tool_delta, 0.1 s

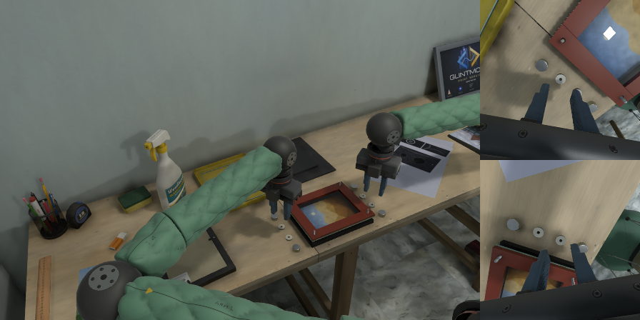R 328 778 849, 0 100 0, 84 0 -54, 33. L 47 779 779, 0 100 0, 78 0 -62, 33. Camera 844, -5 60 80, 100 9 0

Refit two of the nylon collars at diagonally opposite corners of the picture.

R500500516500500490500 L500500516500500491500
